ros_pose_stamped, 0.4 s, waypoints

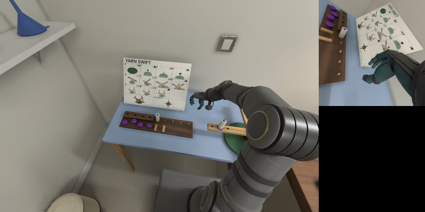R 508 49 137, 1 -1 -100, 68 73 0, 32, tips 13 17 104, 18 62 105, 4 62 105. Base. Camera 16 171 682, 64 11 -76, 17 -99 0
pose: {position: {x: 0.5077, y: 0.0493, z: 0.1371}, orientation: {x: 0.365, y: 0.931, z: -0.002, w: 0.006}}
gripper: {position: 0.0317}
thumb: {thumb_x: 0.0125, thumb_y: 0.0173, thumb_z: 0.1044}
index: {index_x: 0.0182, index_y: 0.0615, index_z: 0.1052}
middle: {middle_x: 0.0036, middle_y: 0.0616, middle_z: 0.1049}
base: {forward: 0.0000, left: 0.0000, turn_left: 0.000}

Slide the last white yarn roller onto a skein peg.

pose: {position: {x: 0.4693, y: 0.2198, z: 0.1011}, orientation: {x: 0.190, y: 0.982, z: -0.002, w: -0.001}}
gripper: {position: 0.0319}
thumb: {thumb_x: 0.0128, thumb_y: 0.0173, thumb_z: 0.1045}
index: {index_x: 0.0182, index_y: 0.0616, index_z: 0.1051}
middle: {middle_x: 0.0036, middle_y: 0.0620, middle_z: 0.1049}
base: {forward: 0.0002, left: 0.0000, turn_left: 0.000}
